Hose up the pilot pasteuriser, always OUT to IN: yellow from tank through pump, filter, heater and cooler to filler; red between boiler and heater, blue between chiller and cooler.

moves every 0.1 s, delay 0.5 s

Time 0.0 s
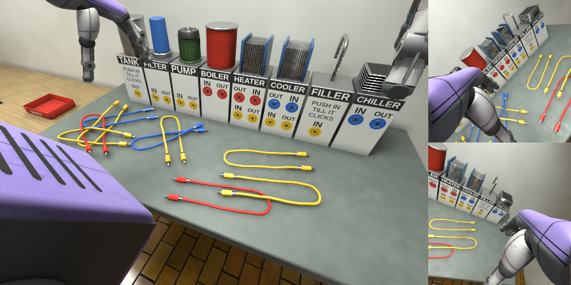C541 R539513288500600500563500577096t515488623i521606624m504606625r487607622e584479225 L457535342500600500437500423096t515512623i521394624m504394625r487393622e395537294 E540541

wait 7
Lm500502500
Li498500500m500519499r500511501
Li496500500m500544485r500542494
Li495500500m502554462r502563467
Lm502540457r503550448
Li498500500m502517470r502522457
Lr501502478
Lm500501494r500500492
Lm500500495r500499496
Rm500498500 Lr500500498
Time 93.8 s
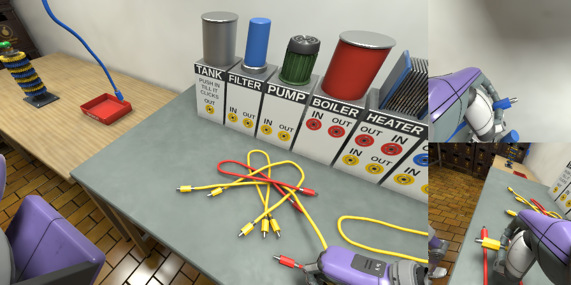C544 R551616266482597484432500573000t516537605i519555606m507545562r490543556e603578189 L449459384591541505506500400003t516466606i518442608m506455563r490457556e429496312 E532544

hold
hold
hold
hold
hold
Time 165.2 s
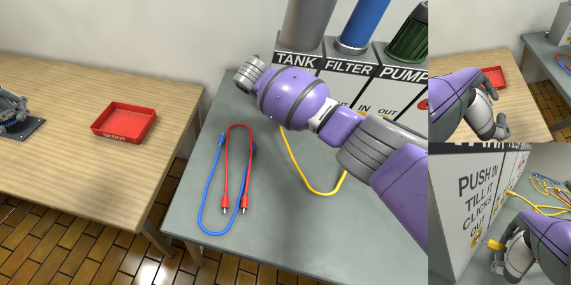C552 R553614365508595532598499478002t518534606i518559608m507544563r490543556e565563293 L399577317542587474483480404016t517475607i517432608m507456575r490460566e378548234 E500552

R501500506
R501500505
R500499503
hold
hold
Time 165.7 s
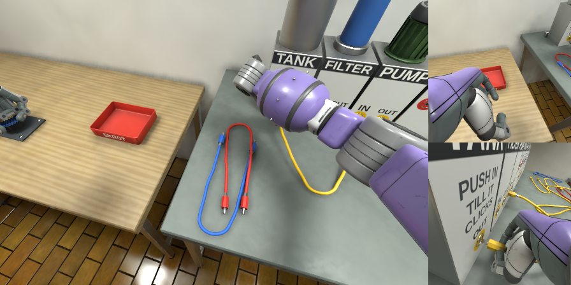C552 R553614367509593536597500478002t518534606i518559608m507544563r490543556e565563293 L399577317542587474483480404016t517475607i517432608m507456575r490460566e378548234 E500552

hold
R500500505
R499499509
R498498511
R497498512
R496498514
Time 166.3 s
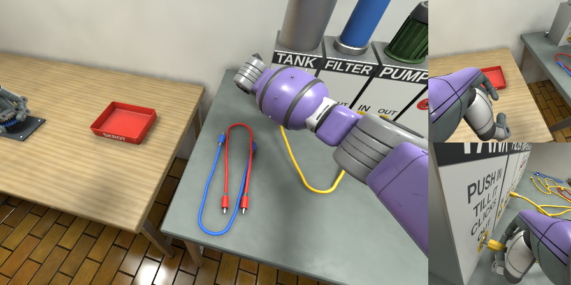C552 R554614368509593536597500478002t517535605i518559608m507544563r490543556e564563293 L399576317542587474483480404016t517475607i517432608m507456575r490460566e378548235 E500552

R496498515
R496498514
R497498513
Rt506521486i507470479m500501500
hold
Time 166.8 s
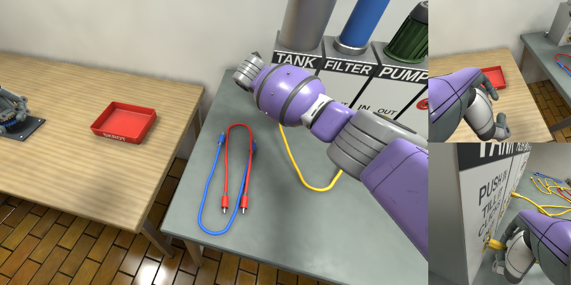C552 R553614371509593536597499477001t516536604i518560608m507544563r490543556e560561296 L399576317542587474483480404016t517475607i517432608m507456575r490460566e378548235 E500552

hold
R498497511501498500500
R500497513
hold
hold
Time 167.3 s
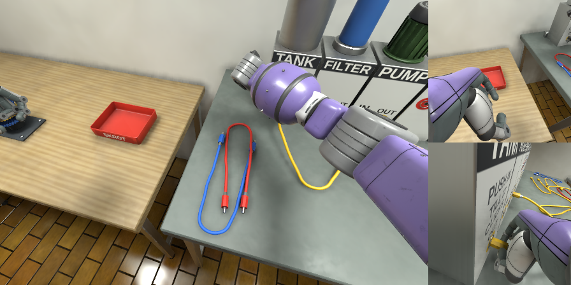C552 R553614372510593536597499476000t515539603i517563609m507545563r490543556e558561296 L399576317542587474483480404016t517475607i517432608m507456575r490460566e378548235 E500552

hold
R502498504
R506499498
R506499495
R505499495500500500500
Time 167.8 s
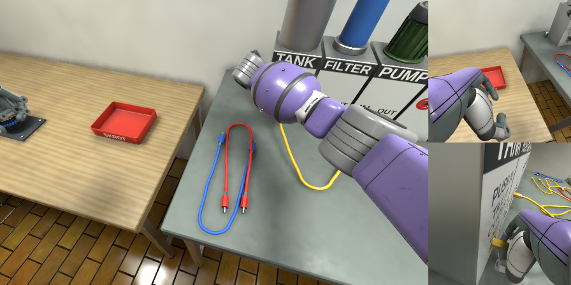C552 R553614373510593536597499476000t514539603i517564609m507545563r490543556e558561296 L399576317542587474483480404016t517475607i517432608m507456575r490460566e378548235 E500552

R504499496
hold
hold
hold
R501500499t503519489i505478486
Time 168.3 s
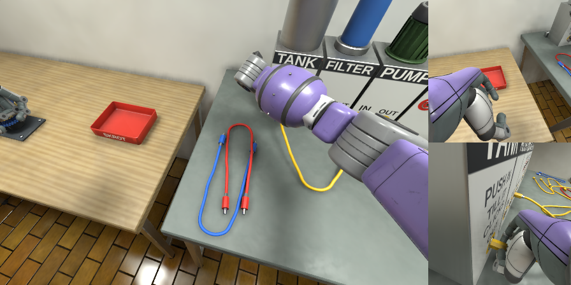C552 R554614371508592538598500478001t517536604i518561609m507545563r490543556e563562294 L399577317542587474483480404016t517475607i517432608m507456575r490460566e379548234 E500552

R499500500t501507497i502492496
Rt500499500i501500500
R499500500500500500500t501498500i500501499
R500500500t500498500i499501499
R500499499t500497500i499501499
R499494496t500494502i499505499m500500502r500499501e507497500
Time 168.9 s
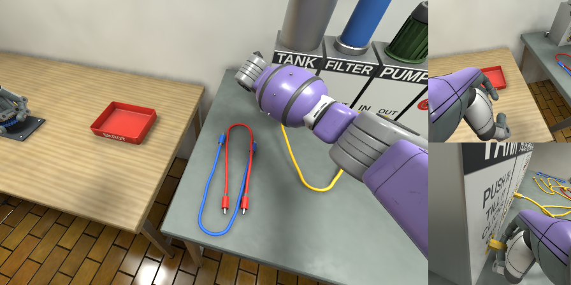C552 R554614371509592537598500478002t516536604i518560610m507545563r490543556e562562294 L399577317542587474483480404016t517475607i517432608m507456575r490460566e378548234 E500552

R499488492t500491502i499508498m500499505r500499505
R500479485t500494501i499505498m500498507r500499505
R502473479500499500500m500499507r500499505
R508469473500491501500i500499500m500500506r500499505
R514468469500481502500r500499504
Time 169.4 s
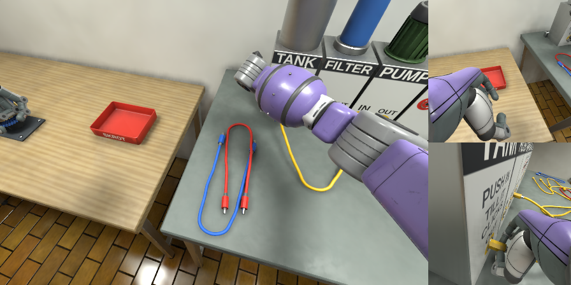C552 R554613370509592537598500478009t516531605i517565609m507545563r490543556e563562294 L399577317542587474483480404016t517475607i517432608m507456575r490460566e378548234 E500552

R520472470501474503500e564490471
R522479473500470504500e563485465
R521486478500469504500r500500501e557484460
R521487480500468504500e553481456
R522489481499468503500e547478453
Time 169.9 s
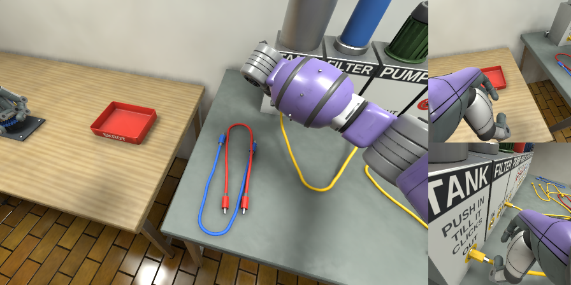C552 R557598359502592539600501491016t517525606i517569608m507543573r490541565e582561288 L399577317542587474483480404016t517475607i517432608m507456575r490460566e379548234 E500552

R522491483499468503500e540474452
R522491484499468504500
R523493484498469504500
R524493484498469504500
R525492485498468504500
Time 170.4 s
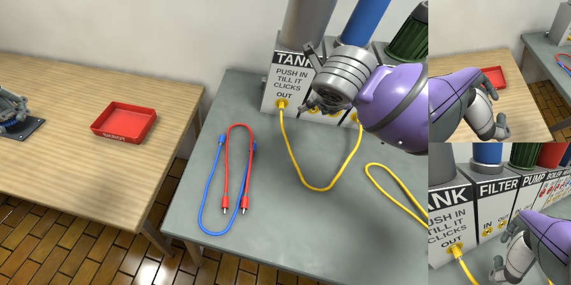C552 R567590346475591532588507547016t517525606i517569608m507544574r490541566e612551267 L399576317542587474483480404016t517475607i517432608m507456575r490460566e378548234 E500552

R526492485498468503500
R526492484497469503500
R528492482497468503500
R529490480497469502500
R529489478498473501500
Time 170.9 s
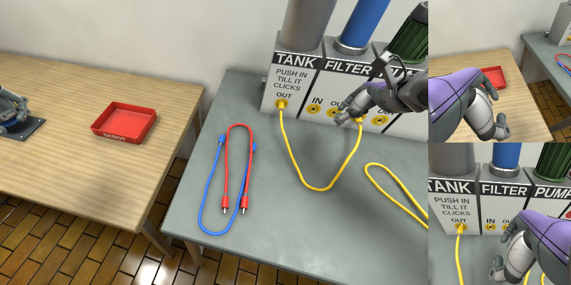C552 R579586336457590508546514588016t517525606i517569608m507544574r490541566e625537244 L399577317542587474483480404016t517475607i517432608m507456575r490460566e378548235 E500552

R528487476498478501500
R524487477498487501500
R518488481
R510493489
R503498496500500500500
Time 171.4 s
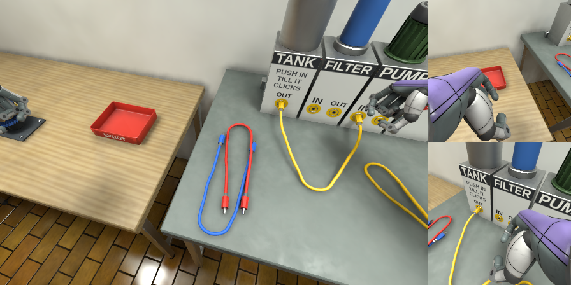C552 R593581325457588480493519598016t517525606i517569608m507544574r490541566e627532238 L399577317542587474483480404016t517475607i517432608m507456575r490460566e378548234 E500552

hold
hold
hold
B500498499
B499496498
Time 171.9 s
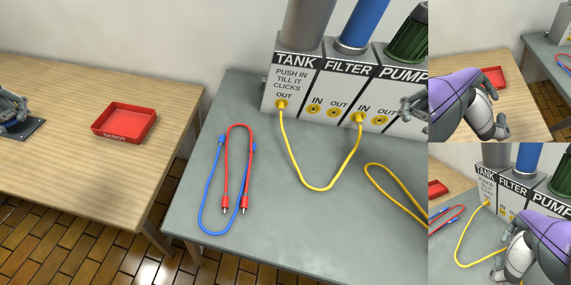C552 R602576317459587474482520596016t517525606i517569608m507544574r490541566e628528233 L399577317542587474483480404016t517475607i517432608m507456575r490460566e378548235 E500552

B499492497
B499489496
B498485495
B497482493
B497479492
B497476491
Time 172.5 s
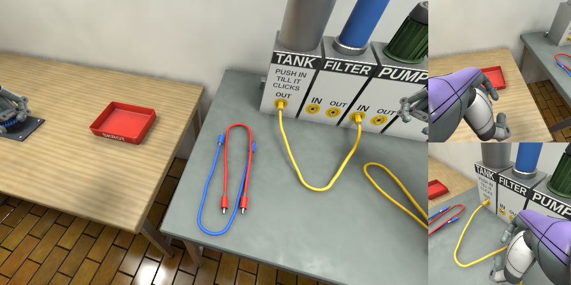C552 R602577317459587474482521596016t517525606i517569608m507544574r490541566e629528232 L400577317542587474483480404016t517475607i517432608m507456575r490460566e379548235 E500552

B497474490
B496471488
B496470488
B495467487
B495466487
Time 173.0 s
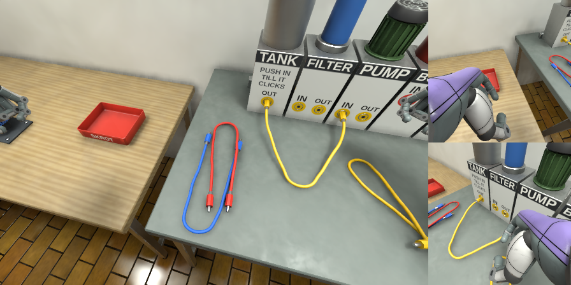C552 R602577317459587474482521596016t517525606i517569608m507544574r490541566e629528232 L399577317542587474483480404016t517475607i517432608m507456575r490460566e380548235 E500552

B495464486
B495462486
B495462485
B495461485
B494460484
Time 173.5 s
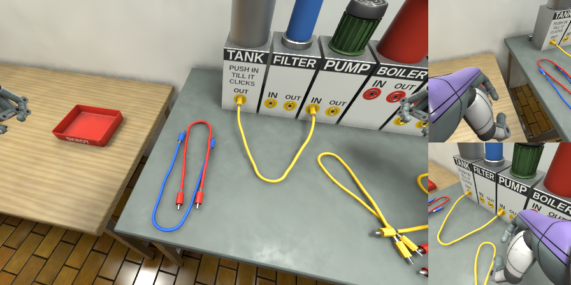C552 R602577317459587474482521596016t517525606i517569608m507544574r490541566e630528232 L399577317542587474483480404016t517475607i517432608m507456575r490460566e381548235 E500552

B494460485
B494461485
B495462485
B495462485
B495464486
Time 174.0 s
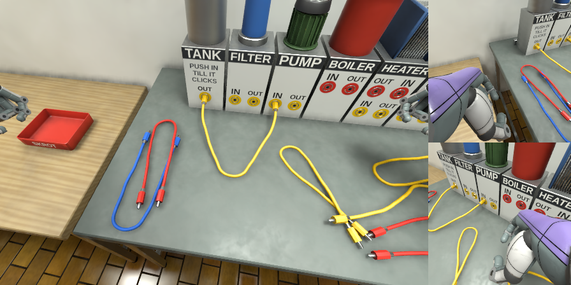C552 R602577317459587474482521596016t517525606i517569608m507544574r490541566e630528232 L400577317542587474483480404016t517475607i517432608m507456575r490460566e381548235 E500552

B495465487
B495466487
B496469488
B496471489
B496473490
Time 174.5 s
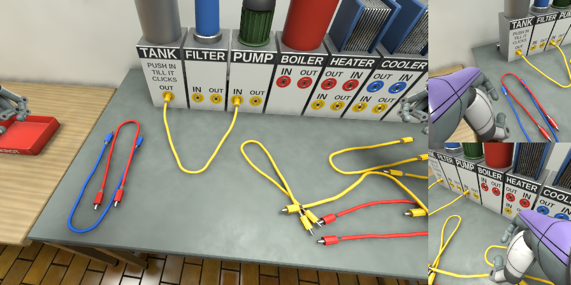C552 R602577317459587474482521596016t517525606i517569608m507544574r490541566e629528232 L399577317542587474483480404016t517475607i517432608m507456575r490460566e380548235 E500552

B497476491
B497479491
B498481492
B498484494
B498488495
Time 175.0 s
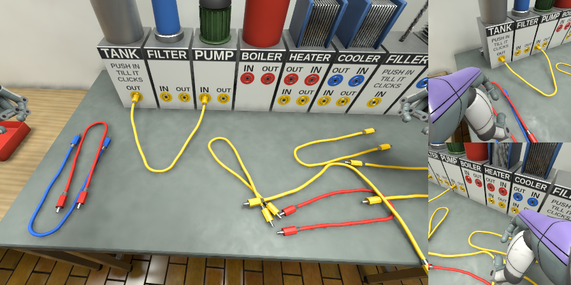C552 R602577317459587474482521596016t517525606i517569608m507544574r490541566e629528232 L399577317542587474483480404016t517475607i517432608m507456575r490460566e380548235 E500552

B499491497
B500495498
hold
hold
hold
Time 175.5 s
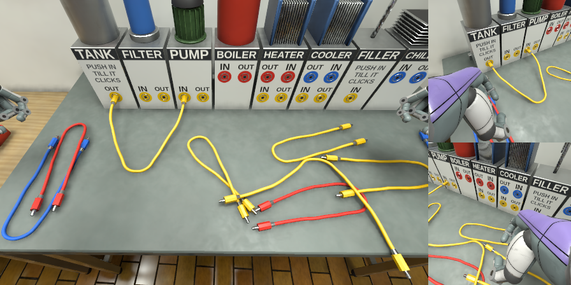C552 R602577317459587474482521596016t517525606i517569608m507544574r490541566e628528232 L399577317542587474483480404016t517475607i517432608m507456575r490460566e379548235 E500552

hold
hold
hold
hold
L513504498500501500500t500503500i500497500
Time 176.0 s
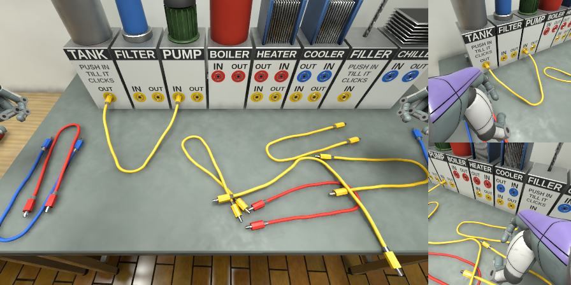C552 R602577317459587474482521596016t517525606i517569608m507544574r490541566e628528233 L399577317542587474483480404016t517475607i517432608m507456575r490460566e379548234 E500552

L528509496501503500500t499509500i499491500
L544514494501507499500t498514506i498486506
L556517492502511498500t498514511i498486511
L560517492502513498500
L562517492502514498500i500497505
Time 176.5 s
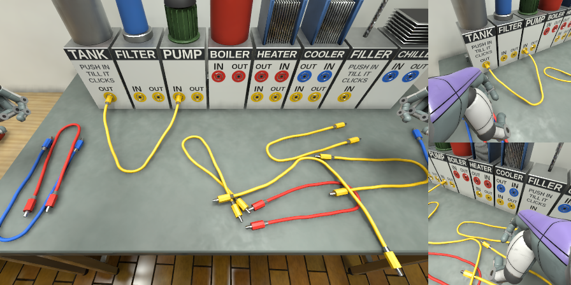C552 R602577317459587474482521596016t517525606i517569608m507544574r490541566e628528233 L402577316542587474482480404017t517475607i517431608m507456575r490460566e379549234 E500552

L563517493503515497500t498501502
L564517492503517497500t500500501
L562516493502517497500
L563516493502517496500
L563517493502518496500
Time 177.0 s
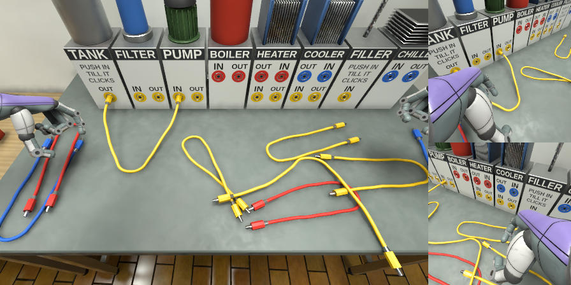C552 R602577317459587474482521596016t517525606i517569608m507544574r490541566e628528233 L430586313538587469463483408042t515492618i515414619m507456575r490460566e382558236 E500552

L562518492502519496500
L561518492502519496500
L562519491502519496500
L560521491501518496500
L557523491501518496500
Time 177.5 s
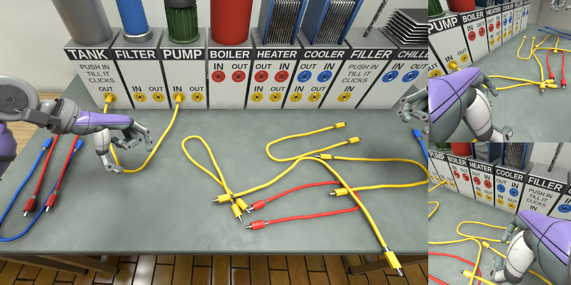C552 R602577317459587474482521596016t517525606i517569608m507544574r490541566e628528233 L464595308532586461435490425042t515492619i515414619m507456575r490460566e395573250 E500552

L552524490500517496500
L544524490500514496500
L530523490500508497500
L517519492501503499500
L507511495501500500500
